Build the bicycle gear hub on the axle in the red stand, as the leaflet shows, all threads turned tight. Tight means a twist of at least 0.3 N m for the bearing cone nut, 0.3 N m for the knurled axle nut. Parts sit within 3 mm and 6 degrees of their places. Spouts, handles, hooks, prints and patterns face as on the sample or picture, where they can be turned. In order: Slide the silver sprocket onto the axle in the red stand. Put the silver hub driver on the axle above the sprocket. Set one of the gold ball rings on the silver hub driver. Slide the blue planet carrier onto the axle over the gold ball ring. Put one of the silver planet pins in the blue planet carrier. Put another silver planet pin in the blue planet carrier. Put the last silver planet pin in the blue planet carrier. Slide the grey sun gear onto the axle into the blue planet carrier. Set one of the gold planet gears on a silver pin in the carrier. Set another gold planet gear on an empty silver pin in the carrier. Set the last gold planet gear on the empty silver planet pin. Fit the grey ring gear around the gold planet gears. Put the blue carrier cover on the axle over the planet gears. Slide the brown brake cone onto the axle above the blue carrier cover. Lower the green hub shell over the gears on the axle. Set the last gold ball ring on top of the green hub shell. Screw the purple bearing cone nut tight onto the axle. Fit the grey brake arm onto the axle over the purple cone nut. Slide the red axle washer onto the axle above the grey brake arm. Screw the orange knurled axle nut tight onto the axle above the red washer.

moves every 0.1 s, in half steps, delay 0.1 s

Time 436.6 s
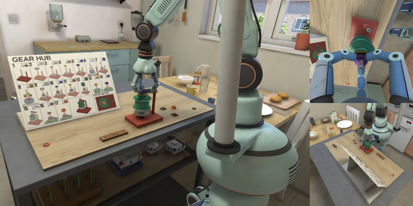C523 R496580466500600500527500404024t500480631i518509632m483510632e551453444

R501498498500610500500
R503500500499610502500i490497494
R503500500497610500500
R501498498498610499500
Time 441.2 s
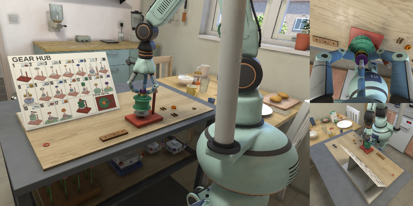C523 R496580466501600500587499550036t500474633i523513632m477513632e551453444

R500500500500392500500
R500500500500390500500
R500500500502392501500
R500500500503392500500
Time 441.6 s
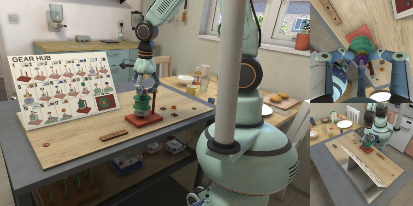C523 R496580466500600500522500597036t500474633i523513632m477513632e550453444

R500500500501392498500
R500500500501394498500
R500500500500392500500
R500500500500392500500
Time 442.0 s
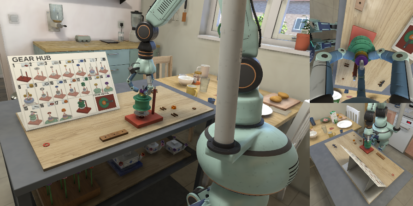C523 R496580466500600501445499583036t500474633i523513632m477513632e551453444

R502500501501390498500
R502500501501392498500
R500500500501392498500
R499500502501392498500
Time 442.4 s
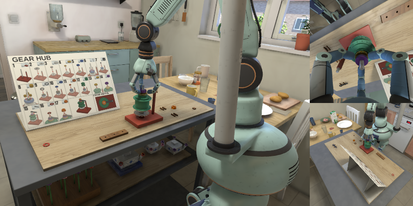C523 R496580466500600500401500517036t500474633i523513632m477513632e551453444

R500500500501390498500
R500500500500390500500
R500500500500392500500
R500500500503392500500
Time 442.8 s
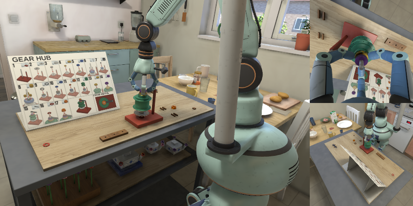C523 R496580466500600500421500439036t500474633i523513632m477513632e551453444

R500500500503392500500
R500500500501390498500
R500500500501390498500
R500500500501392498500
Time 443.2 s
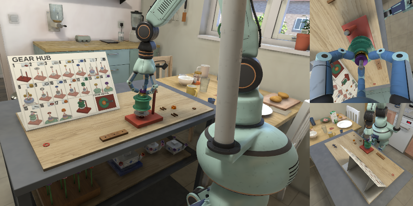C523 R496580466500600500491500400036t500474633i523513632m477513632e551453444

R500500500501392498500
R500500500500390500500
R500500500500400500500
R500500500502438501500
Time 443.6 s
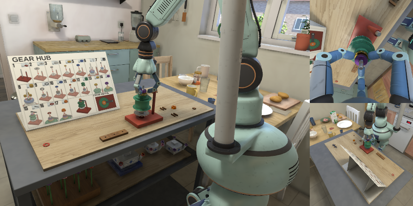C523 R496580466500600500566500425036t500474633i523513632m477513632e551453444

R500500500
R500500500500496500500
Rt500505500i496498500m504498500
hold
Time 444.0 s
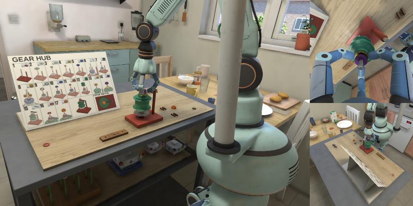C523 R496580466500600500579500438036t500474633i523513632m477513632e551453444

Rt500505500i496498500
Rt500503500i496498500m504498500
Rt500498500i496498500m501499500
Ri498499500m499500500
Rt500505496i493496495m507496495
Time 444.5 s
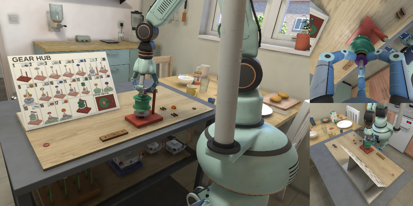C523 R496580466500600500579500438027t500478633i518510633m481511633e551453444

Rt500512494i486492490m515492490
Rt500510495i488493492m513493492
Ri488493492m513493492
Rt500509495i487493491m513492491
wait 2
R500498500500546500500
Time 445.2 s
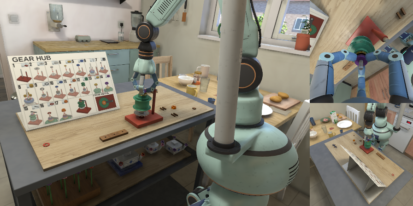C523 R496581466500600500579500438023t500480632i517509631m483511631e551453444

R500498500500592500500
R500500500499606502500i486493490m514491490
R500500500499608502500t500511493i484492489m516490489
R500498500497610500500t500512492i482491487m518488487
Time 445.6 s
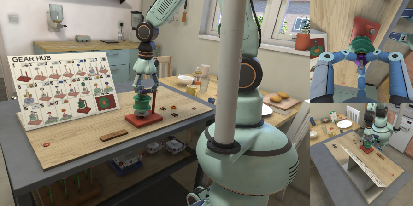C523 R496581466500600501536501407023t500480632i517509631m483511631e551453444

R500498500497608500500t500513492i481491486m519488486
R500498500499608502500m518488486
R502498501500608500500
R500498503497608500500
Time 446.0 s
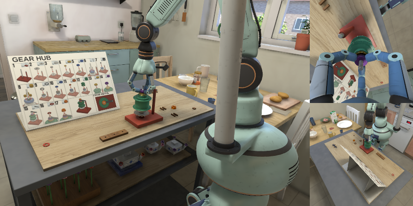C523 R496581466499600501456500410022t500480631i516509631m483511631e551453444

R500498503497608500500
R502498501499608502500
R502498501499610502500
R502498501497608500500
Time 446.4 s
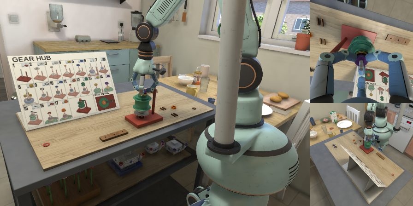C523 R496581466500600501405500470022t500481631i516510631m483511631e551453444

R502498501497608500500
R502498501499610502500
R502498501499608502500
R502498501499608502500
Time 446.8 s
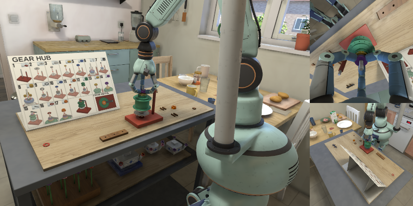C523 R495581466500600500413500549022t500481631i516510631m483511631e550453444

R502498501499610502500
R503498500499610502500
R503498500499608502500
R503498500497608500500
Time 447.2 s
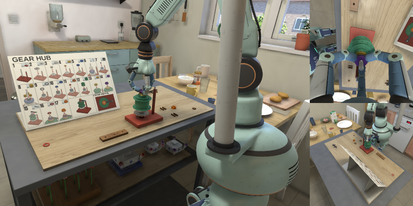C523 R495581466500600501476499597022t500481631i516510631m483511631e550453444

R503498500497610500500
R503498500500608500500
R503498500500608500500
R503500500499608502500
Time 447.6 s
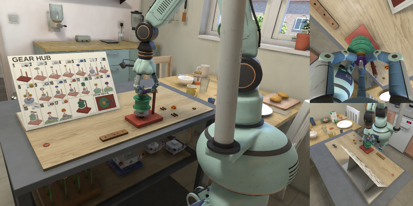C523 R495581466500600500554500584022t500481631i516509631m483511631e550453444

R503500500499610502500i482491487m518487486
R501498498500610500500
R501498498500602500500
R501498498500562500500
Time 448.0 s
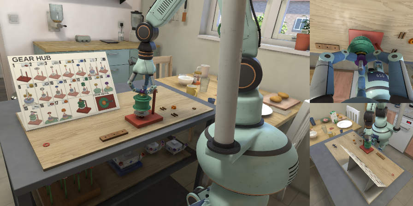C523 R496581466500600500599500517022t500481631i516509631m483511631e550453444

R501498498500524500500
hold
hold
Rt500510494i486493491m514490490
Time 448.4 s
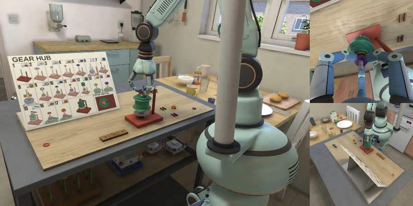C523 R496581466500600500599500489023t500480631i516510631m483511631e550453444

Rt500503498i495497497m505496497
Rt500499500i501500500m499500500
Rt500497500i502502500m498502500
Rt500496500i504503500m496503500
hold
Rm498501500
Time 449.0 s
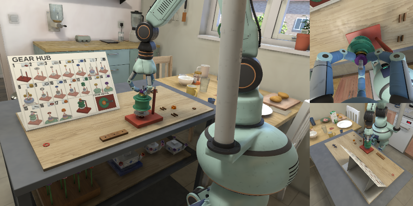C523 R496581466500600500599500489030t500476632i519511632m480512632e550453444

Rt500499500i502501500
Ri502501500m499500500
Rt500499501m499500501
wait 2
R500500500500456500500
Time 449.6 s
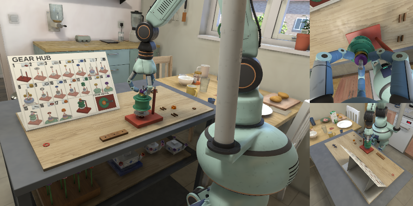C523 R496581466500600500599500490036t500474633i522513632m478513633e551453444

R500500500500410500500i501500501
R500500500502394501500
R500500500502392501500
R500500500501392498500
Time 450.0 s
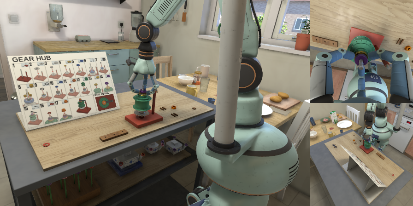C523 R496581466499600500586500551036t500474633i523513633m478513633e551453444

R499500502501392498500
R499500502500392500500
R500500500500392500500
R500500500503390500500
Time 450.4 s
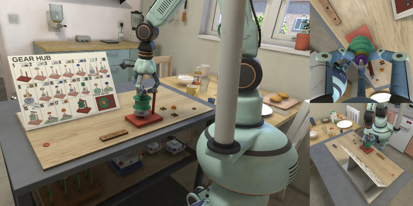C523 R496581466500600500521500598036t500474633i523513633m478513633e551453444

R500500500503392500500
R500500500500392500500
R500500500500392500500
R500500500501392498500
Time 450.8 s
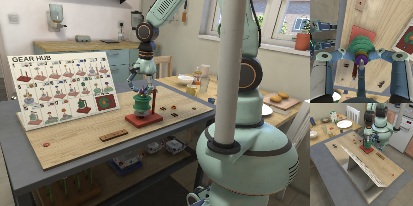C523 R496581466499600500443500582036t500474633i523513633m478513633e551453444

R500500500501394498500
R500500500500390500500
R500500500502392501500
R500500500503392500500
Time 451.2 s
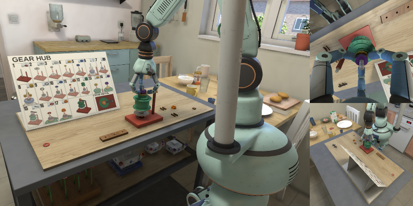C523 R496581466500600499401500515036t500474633i523513633m478513633e550453444

R500500500503392500500
R500500500501390498500
R500500500501390498500
R500500500500392500500
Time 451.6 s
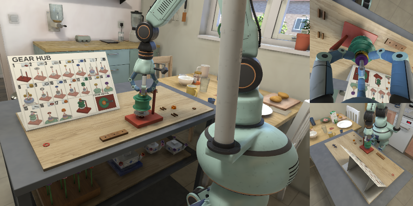C523 R496581466500600500421500438036t500474633i523513633m478513633e550453444

R500500500500392500500
R500500500503392500500
R500500500503392500500
R500500500500392500500
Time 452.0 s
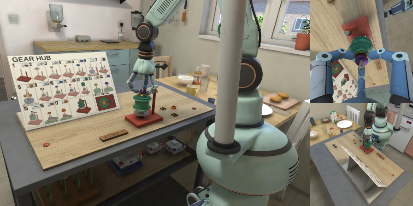C523 R496581466500600500492500400036t500474633i523513633m478513633e550453444

R500500500500394500500
R500500500502392501500
R501500498502396501500
R500500500501436498500
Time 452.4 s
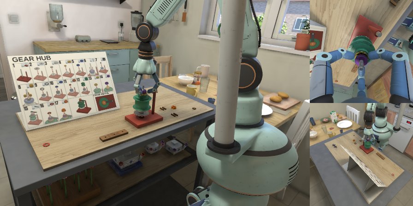C523 R496581466499600500566500425036t500474633i523513633m478513633e550453444

R500500500
hold
Rt500505500i495497500m504497500
hold
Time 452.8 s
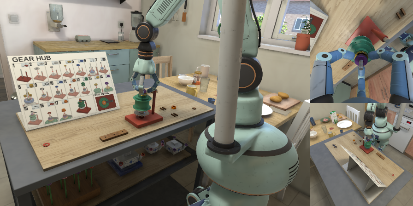C523 R496581466500600500579500439036t500474633i523513633m478513633e550453444

Rt500505500m504497500
Rt500499500i495497500m505497500
Ri495497500m501500500
Rt500499499i499500499m501500499
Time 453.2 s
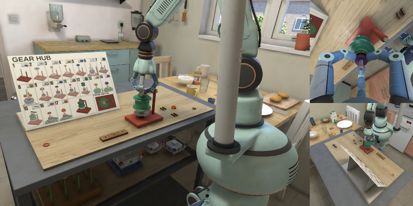C523 R496581466500600500579500439027t500477633i518510633m482510633e550453444

Rt500506496i492496494m509495494
Rt500511494i486492489m515491490
Ri487493491m513492491
Rt500510495i486492490m514492490
hold
